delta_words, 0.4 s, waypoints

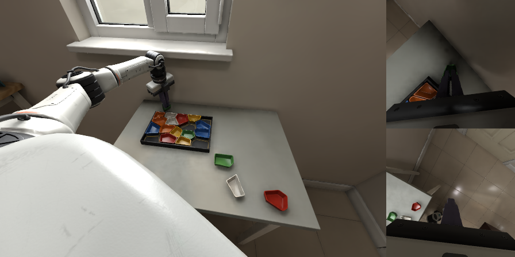R 485 254 -17, 0 100 0, 24 0 -97, 0. L -148 490 653, 3 99 16, 68 -14 72, 6. Base. Head 40 46. Camera 516, 0 72 69, 100 0 0

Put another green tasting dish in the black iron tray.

R tipaway 0 L up 7 tipaway 0 open 4 B500500500 E499500
